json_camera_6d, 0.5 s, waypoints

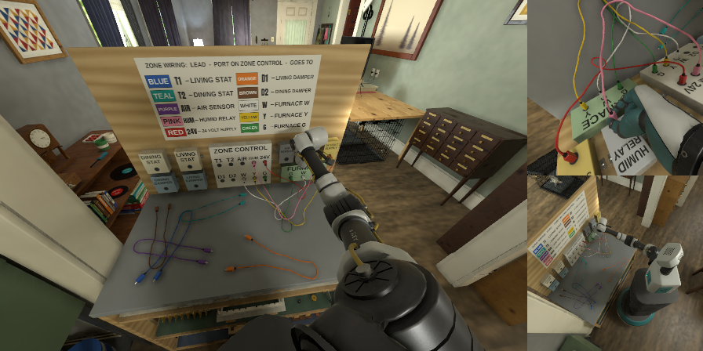R 227 -63 876, 49 2 87, -70 61 38, 0, tips 16 40 123, 17 62 125, 6 45 63, -10 43 56, -22 42 51. Base. Head -38 39. Camera 1554, 0 -77 -63
{"arm": {"position": [0.227, -0.063, 0.876], "rotation": [0.521, 0.794, -0.314, -0.697, 0.608, 0.380], "gripper": 0.000, "thumb": [0.016, 0.040, 0.123], "index": [0.017, 0.062, 0.125], "middle": [0.006, 0.045, 0.063], "ring": [-0.010, 0.043, 0.056], "little": [-0.022, 0.042, 0.051]}, "base": [0.000, 0.000, 0.000], "head": [-0.657, 0.682]}

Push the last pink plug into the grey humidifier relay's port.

{"arm": {"position": [0.232, -0.071, 0.882], "rotation": [0.551, 0.775, -0.310, -0.693, 0.632, 0.346], "gripper": 0.000, "thumb": [0.019, 0.059, 0.115], "index": [0.019, 0.042, 0.117], "middle": [0.006, 0.045, 0.062], "ring": [-0.010, 0.043, 0.055], "little": [-0.021, 0.041, 0.051]}, "base": [0.000, 0.000, 0.000], "head": [-0.658, 0.682]}
